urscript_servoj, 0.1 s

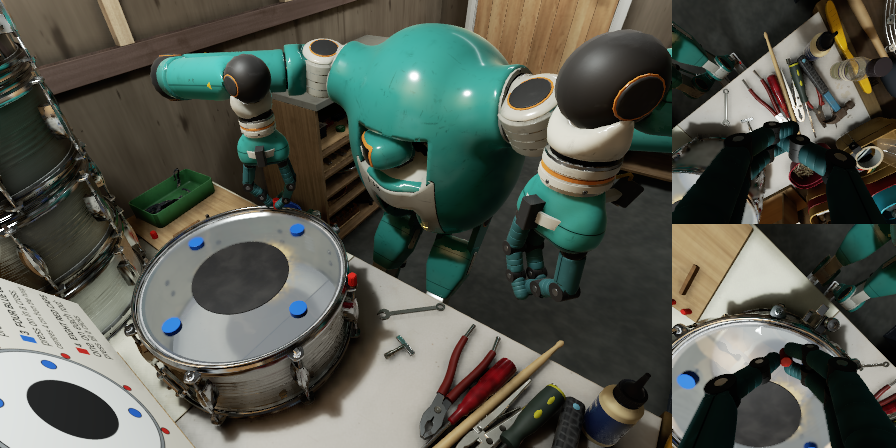R joints 105 62 -57 129 103 -99 -43, 369 -122 956, 0 0 -100, -70 71 0, 2, tips 0 -12 145, 12 8 146, -12 7 146. L joints 85 106 -36 123 -65 100 99, 370 349 1029, 1 1 -100, 61 80 1, 0, tips 0 -1 139, 12 7 141, -12 0 145. Torso joints 405. Base. Camera 718 385 1378, -55 -54 -64, -65 75 -7
servoj([1.8285, 1.0906, -0.9969, 2.2465, 1.7960, -1.7285, -0.7545]) # right
rq_move(250) # right
set_thumb([0.000, -0.012, 0.145]) # right
set_index([0.012, 0.008, 0.146]) # right
set_middle([-0.012, 0.007, 0.146]) # right
servoj([1.4777, 1.8524, -0.6303, 2.1405, -1.1346, 1.7524, 1.7264]) # left
rq_move(255) # left
set_thumb([0.000, -0.001, 0.139]) # left
set_index([0.012, 0.007, 0.141]) # left
set_middle([-0.012, 0.000, 0.145]) # left
set_torso([0.405])
set_base([0.000, 0.000, 0.0000])

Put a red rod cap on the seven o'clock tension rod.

servoj([1.9108, 0.8902, -1.0503, 2.2118, 1.7841, -1.7120, -0.4933]) # right
rq_move(255) # right
set_thumb([0.000, -0.002, 0.141]) # right
set_index([0.012, 0.000, 0.143]) # right
set_middle([-0.012, 0.000, 0.143]) # right
servoj([1.4770, 1.8545, -0.6303, 2.1407, -1.1331, 1.7501, 1.7247]) # left
set_thumb([0.000, 0.007, 0.142]) # left
set_index([0.012, -0.006, 0.147]) # left
set_middle([-0.012, -0.007, 0.148]) # left
